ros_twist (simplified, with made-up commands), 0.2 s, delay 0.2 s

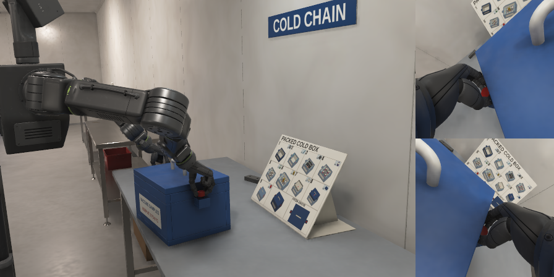R 498 -174 164, 1 4 -100, 100 -6 0, 17, tips 12 22 104, 20 51 105, 5 52 104, -9 36 47, -18 35 43. L 496 160 163, 2 -2 -100, -100 -8 -2, 16, tips 12 -22 104, 20 -50 105, 5 -53 104, -9 -36 47, -18 -35 43. Base. Camera -55 -1245 563, 47 86 -18, 87 -48 -4

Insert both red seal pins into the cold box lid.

right_twist: {linear: {x: 0.000, y: 0.000, z: 0.000}, angular: {x: 0.00, y: 0.00, z: 0.00}}
right_gripper: {position: 0.022}
right_thumb: {thumb_x: 0.001, thumb_y: -0.010, thumb_z: 0.001}
right_index: {index_x: -0.001, index_y: 0.009, index_z: 0.000}
right_middle: {middle_x: 0.000, middle_y: 0.010, middle_z: -0.001}
right_ring: {ring_x: 0.000, ring_y: 0.000, ring_z: 0.000}
right_little: {little_x: 0.000, little_y: 0.000, little_z: 0.000}
left_twist: {linear: {x: 0.001, y: -0.002, z: 0.000}, angular: {x: 0.00, y: 0.00, z: 0.00}}
left_gripper: {position: 0.021}
left_thumb: {thumb_x: 0.001, thumb_y: 0.011, thumb_z: 0.001}
left_index: {index_x: 0.002, index_y: -0.012, index_z: 0.000}
left_middle: {middle_x: 0.000, middle_y: -0.012, middle_z: 0.000}
left_ring: {ring_x: 0.000, ring_y: 0.000, ring_z: 0.000}
left_little: {little_x: 0.000, little_y: 0.000, little_z: 0.000}
cmd_vel: {linear: {x: 0.000, y: 0.000}, angular: {z: 0.00}}
